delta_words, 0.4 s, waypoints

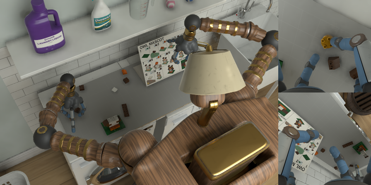R 317 1291 1104, 0 100 0, -87 0 -50, 44, tips 0 -32 179, 146 0 158, 0 32 179, -146 0 158. L -323 1629 910, 3 97 -24, -99 0 -15, 44, tips 0 32 179, 146 0 158, 0 -32 179, -146 0 157. Base. Camera 1674, 4 83 56, 100 -5 0

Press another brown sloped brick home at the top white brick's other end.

R right 0 close 1i501500499m500500500r499500499 L left 4 up 26 away 1 tipaway 0 close 1t500499499i500500500m500500499r500500500 B500500500
